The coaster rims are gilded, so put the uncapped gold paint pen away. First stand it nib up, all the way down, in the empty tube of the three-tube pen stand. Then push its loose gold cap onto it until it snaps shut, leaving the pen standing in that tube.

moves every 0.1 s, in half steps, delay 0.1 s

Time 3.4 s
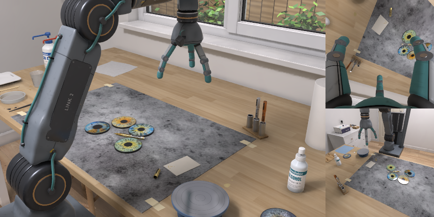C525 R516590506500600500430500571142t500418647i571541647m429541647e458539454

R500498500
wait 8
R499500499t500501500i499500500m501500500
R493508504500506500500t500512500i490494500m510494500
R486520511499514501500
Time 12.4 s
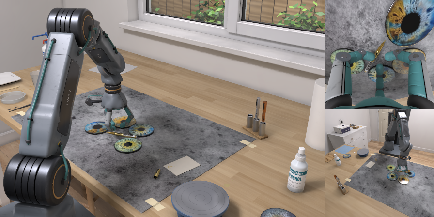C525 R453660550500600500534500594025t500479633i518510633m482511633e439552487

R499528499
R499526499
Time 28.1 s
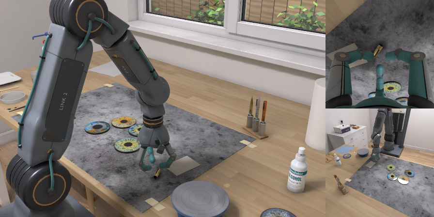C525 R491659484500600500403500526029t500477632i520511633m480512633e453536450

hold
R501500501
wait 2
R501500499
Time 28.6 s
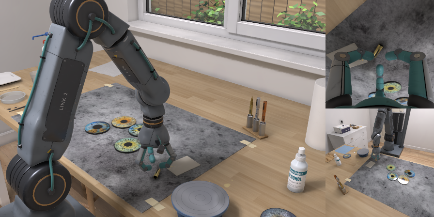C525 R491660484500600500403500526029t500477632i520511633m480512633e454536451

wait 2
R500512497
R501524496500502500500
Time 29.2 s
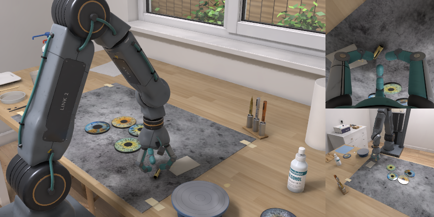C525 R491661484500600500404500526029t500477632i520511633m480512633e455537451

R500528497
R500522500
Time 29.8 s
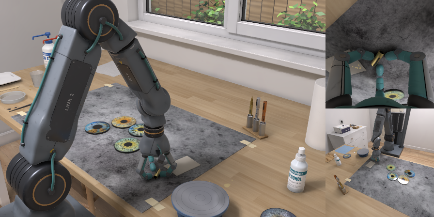C525 R491667484500600500404500527029t500477632i520511632m480512633e458539454

Rt500505500i496498500m504497500
hold
Rt500505500i496498500m504497500
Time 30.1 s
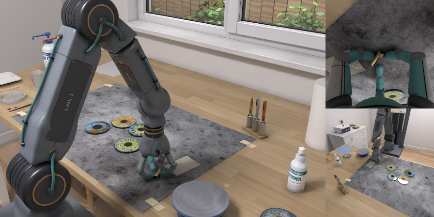C525 R491667484500600500404500527028t500478632i519511632m481511633e458539454

Rt500504500i496498500m504498500
Rt500498500i496498500m504498500
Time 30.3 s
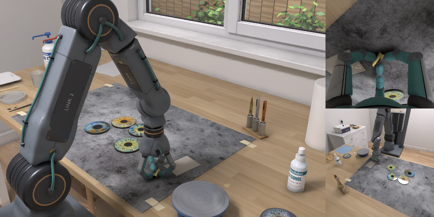C525 R491667484500600500404500527021t500482632i516509632m484509633e458539454

Rt500498500i496497500m501500500
Ri496497500m499500500
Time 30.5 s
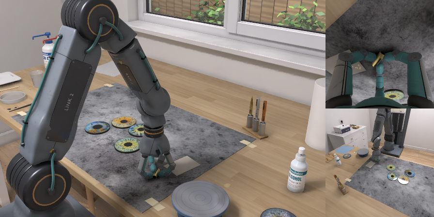C525 R491667484500600500404500527018t500482633i515509633m485509633e458539454

Ri496497500
Rt500501500i500499500m501499500
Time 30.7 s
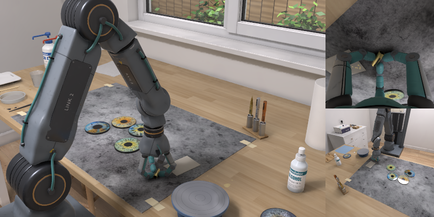C525 R491667484500600500404500527017t500480633i512507633m486508633e458539454

Rt500505497i496497496m507496496
Rt500509495i491495492m512493492
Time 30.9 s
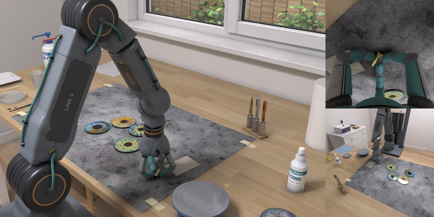C525 R491667484500600500404500527017t500480633i511506633m485509633e458539454

Rt500511493i488493490m513492490
Rt500510494i490493492m508494493
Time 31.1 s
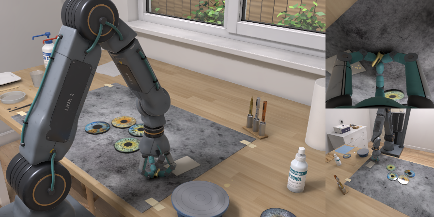C525 R491667484500600500404500527011t500482632i509506631m490507630e458539454

Rt500511494i492493494m507494495
Ri492493494
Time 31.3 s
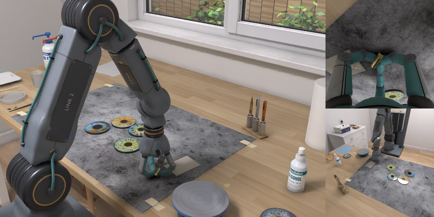C525 R491667484500600500404500527007t500483631i506506629m493506628e458539454

hold
hold
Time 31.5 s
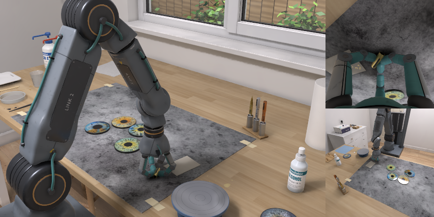C525 R491667484500600500404500527007t500483632i506506629m493506629e458539454

R500494500t500512493i490491491m510492492
R500486500t500515490i486489487m513490488
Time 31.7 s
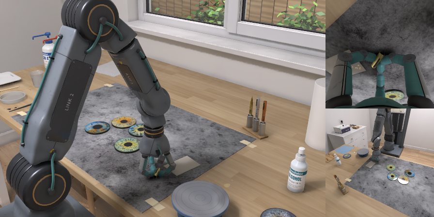C525 R491667484500600500404500527007t500483632i506506629m493506629e458539454

R503476500i486489486m514490487
R506466503499500499500t500517489i484488485m515489486
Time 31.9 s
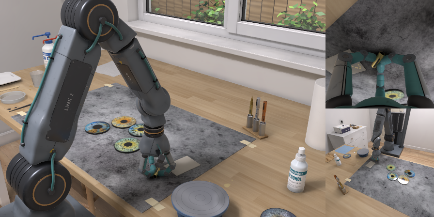C525 R491666484500600500404500527006t500483632i506506629m493506629e458539454

R511448509496504496500
R518432519493508493500
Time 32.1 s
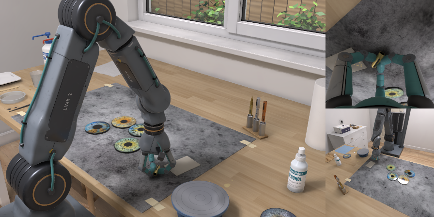C525 R491664484500600500404500527006t500483632i505506629m493506629e457538453

R538420536490514487500
R557416556488518481500
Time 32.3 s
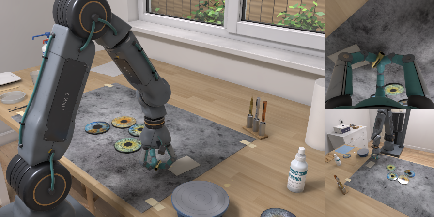C525 R493659485502600499404502529006t500484632i505506630m493506629e454537451

R579424579485524473500
R593438596485530464500
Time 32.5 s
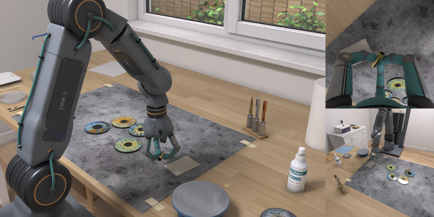C525 R497652489506600495406507533006t500484632i505506630m493506629e452536452

R603450607487534454500
R607456611491538448500
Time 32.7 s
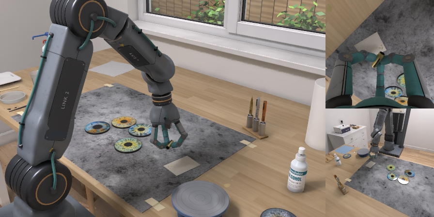C525 R504647496514598490410517539006t500484632i505506630m493506629e453538456

R606460609497538442500
R601464605504538438500
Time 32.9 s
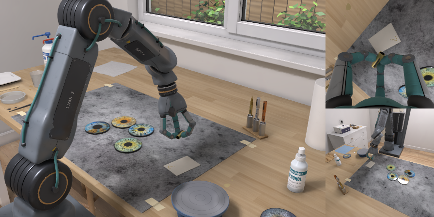C525 R513643505526595484417530547006t500484632i505506630m493506629e455541463

R596466599510536435500
R592470595514534434500
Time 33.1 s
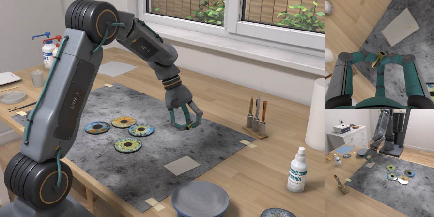C525 R522640513539590480429543556006t500484632i505506630m493506630e457545470

R587470591520532434500
R583472586525528434500
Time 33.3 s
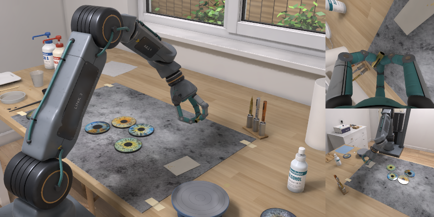C525 R530637521553582478444553563006t500484632i505506630m493506630e459550476

R579474582529526435500
R579476579532522436500
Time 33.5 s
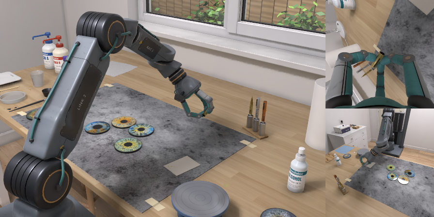C525 R538635529565572477460558571006t500484632i505506630m493506630e460555482

R578476578536520437500
R576478576539518437500
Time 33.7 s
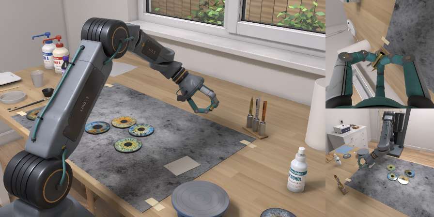C525 R544632535576562478476557578006t500484632i505506630m493506630e461560487

R575478575541514438500
R576478574544510439500
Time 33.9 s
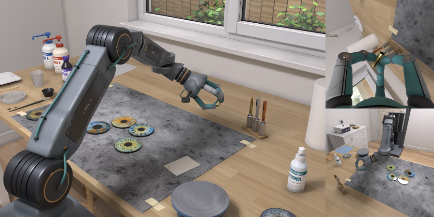C525 R553630543586547480493550587006t500484632i505506630m493506630e464569495

R579478571545506440500
R582480568548504443500
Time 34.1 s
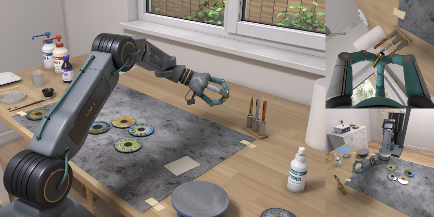C525 R557628548591537481502542591006t500484632i505506630m493506630e465573497

R584486558546502447500
R584490547542500451500
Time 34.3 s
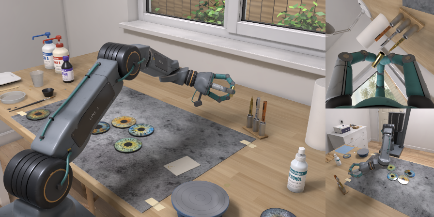C525 R564626554596524483509529595006t500484632i505506630m493506630e468581501

R579498527536498460500
R572504511527498468500
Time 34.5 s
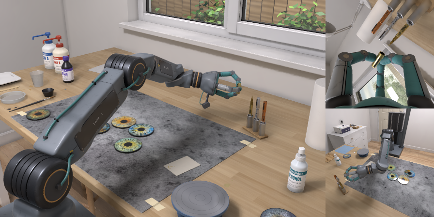C525 R571624559598513485513515598006t500484632i505506630m493506630e472591504

R555504502519496479500
R538504496
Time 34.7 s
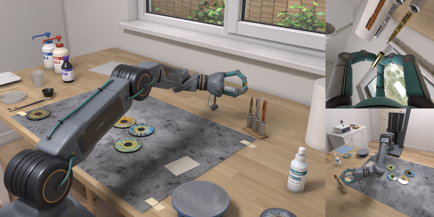C525 R578625561599503486513503599006t500484632i505506630m493506630e476602505

R524502496
R513500496
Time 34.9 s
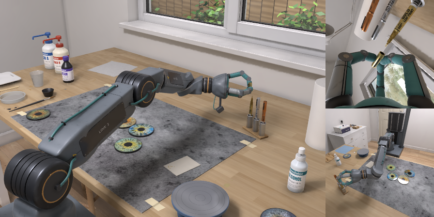C525 R581625561599501487513501599006t500484632i505506630m493506630e477603505

R507500496
hold
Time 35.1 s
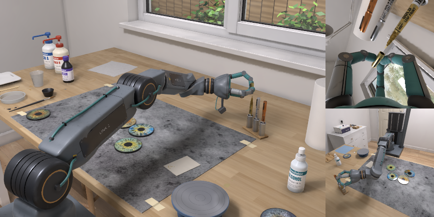C525 R582625561599500488512500599006t500484632i505506630m493506630e478605505

hold
hold
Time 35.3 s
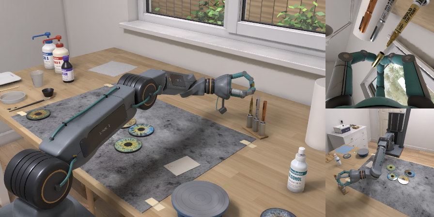C525 R583625560599500488512500599006t500484632i505506630m493506630e478605505

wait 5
R500496497
hold
R499496496
hold
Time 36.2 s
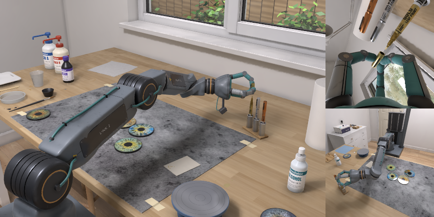C525 R583625560599500488512500599006t500484632i505506630m493506630e478605505

hold
hold
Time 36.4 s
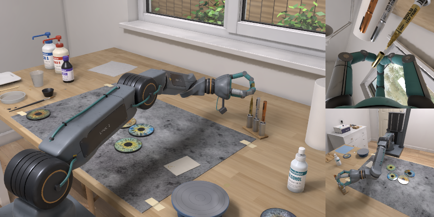C525 R583625560599500488512500599006t500484632i505506630m493506630e478604505

R501500499
R501502499500500503500
